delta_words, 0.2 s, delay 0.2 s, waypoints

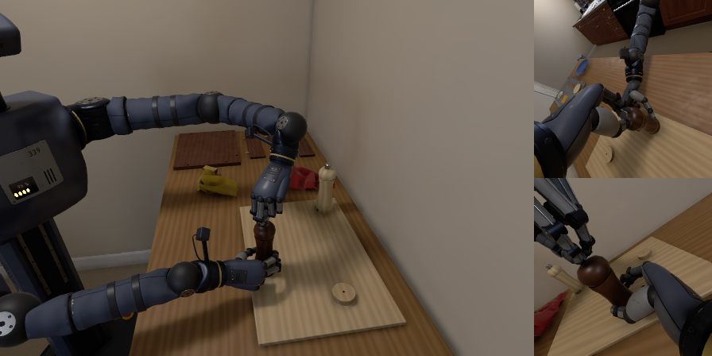R -9 604 612, 38 36 85, 91 -1 -41, 39, tips 16 17 124, 25 70 125, 7 73 125, -10 43 56, -22 42 51. L -8 488 619, 1 100 0, 49 -1 87, 9, tips 17 -35 124, 24 -59 126, 5 -59 125, -10 -41 59, -21 -40 53. Base. Camera 1537, 0 52 85, 100 1 0

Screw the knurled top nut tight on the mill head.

R down 10 tipnear 1 tipleft 1 close 15t496539487i496479493m498480493r500500500l501499500 L up 2 near 2 cw 31 tipleft 1 close 9t499476490i497515494m500510495r500499498l500499498 B500500500
